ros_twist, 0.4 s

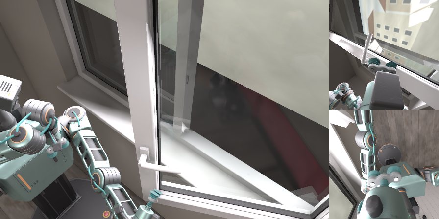R 314 46 1368, 0 0 -100, 0 -100 0, 40. L 650 156 1314, -6 85 52, -17 50 -85, 40. Camera 900 -110 2160, -41 50 -77, 77 63 0

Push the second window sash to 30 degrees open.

finished: true
